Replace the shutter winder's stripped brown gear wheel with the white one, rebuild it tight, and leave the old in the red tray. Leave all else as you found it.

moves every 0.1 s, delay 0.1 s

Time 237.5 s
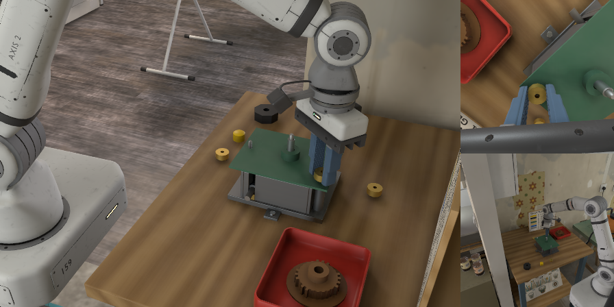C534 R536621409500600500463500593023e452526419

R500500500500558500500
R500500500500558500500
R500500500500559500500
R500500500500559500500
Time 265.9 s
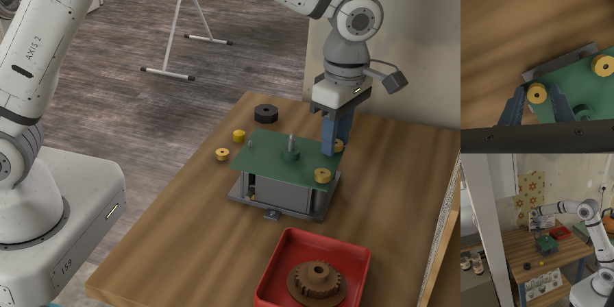C534 R545620430500600500441500419034e458530427

hold
hold
R500500500500501500466
hold
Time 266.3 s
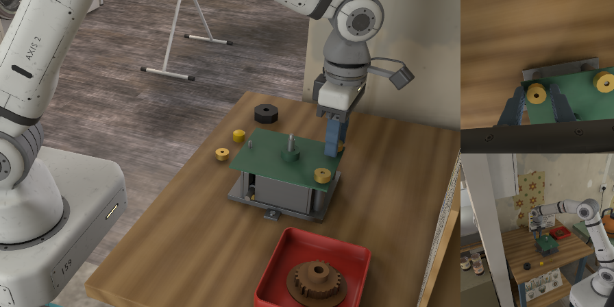C534 R545620430500600500454500411034e458530427

R500500500500500500500
hold
hold
hold
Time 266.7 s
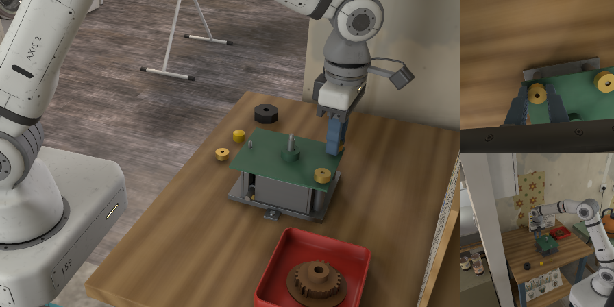C534 R545621430500600500454500411023e458530427

R500499500500501500500
R500500500500519500500
R500500500500542500500
R500500500500555500500
R500500500500558500500
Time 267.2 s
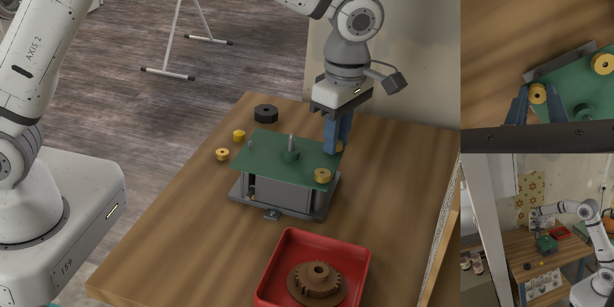C534 R545621430500600500424500436023e458530427

R499500500500558500500
R499500500500558500500
R499500500500558500500
R499500500500559500500
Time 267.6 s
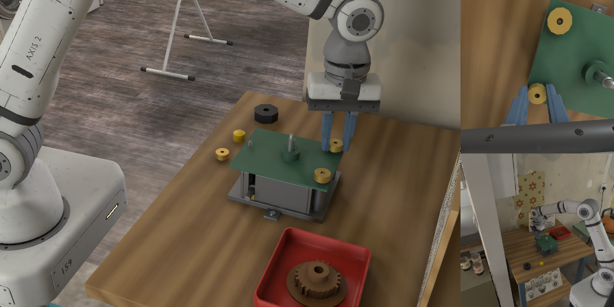C534 R545621430500600500401500514023e458530427

R499500500500559501500
R499500500500558501500
R499500500500558500500
R499500500500559501500
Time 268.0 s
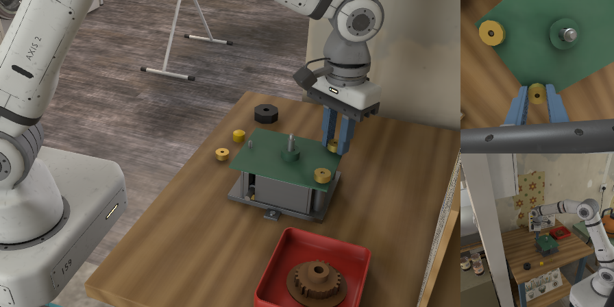C534 R545621430500600500445500583023e458530427

R499500500500559501500
R499500500500558500500
R499500500500558500500
R499500500500559500500
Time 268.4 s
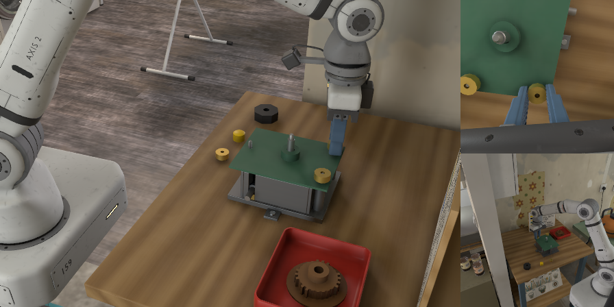C534 R545621430500600500526500597023e458530427

R499500500500559500500
R499500500500558500500
R499500500500558500500
R499500500500558500500
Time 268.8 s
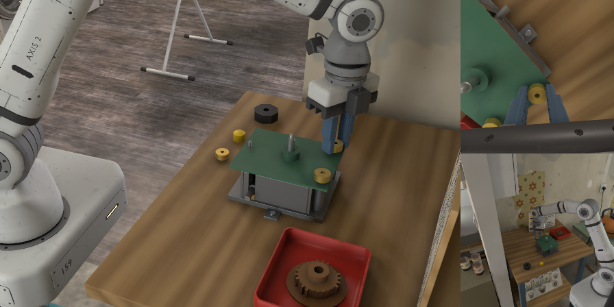C534 R545621430500600500589500545023e458530427

R499500500500559500500
R500500500500559500500
R500500500500558500500
R500500500500558500500
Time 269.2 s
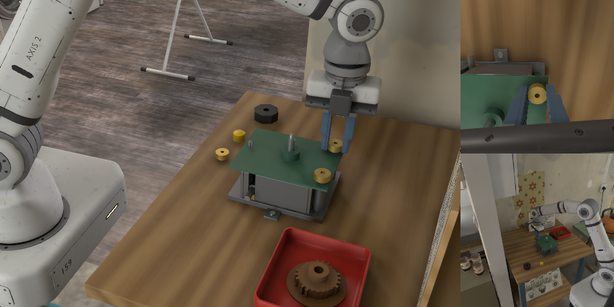C534 R545621430500600500593500462023e458530427

R500500500500559500500
R500500500500557500500
R500500500500539500500
R500500500500517500500
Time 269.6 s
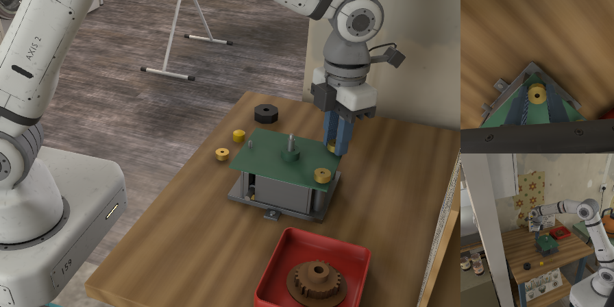C534 R545621430500600500537500407023e458530427

hold
hold
R500500500500500500511
hold
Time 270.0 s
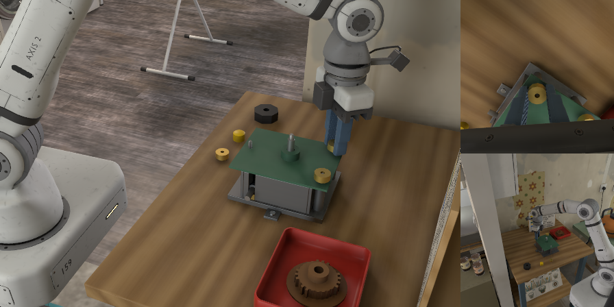C534 R545621430500600500530500405023e458530427

hold
hold
R499499500500498500500
R500499500500481500500
